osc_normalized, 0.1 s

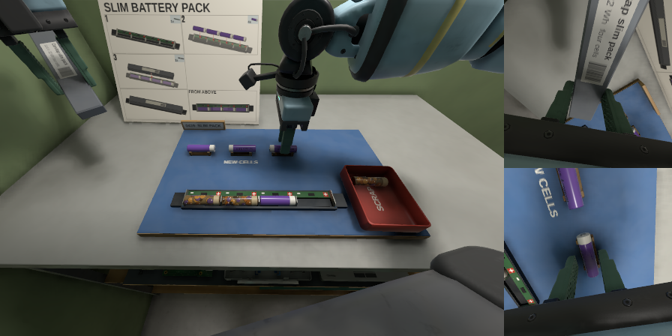R 515 -156 50, 0 0 -100, 97 -23 0, 30. L 616 229 179, 0 -1 -100, 48 -88 1, 39. Base. Head -13 49. Camera 238 -17 304, 64 -14 -75, -22 -98 0

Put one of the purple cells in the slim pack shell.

[-0.003, -0.001, -0.014, 0.000, 0.000, 0.000, 0.45, 0.000, 0.000, 0.000, 0.000, 0.000, 0.000, 0.53, 0.000, 0.000, 0.000, 0.000, 0.000]
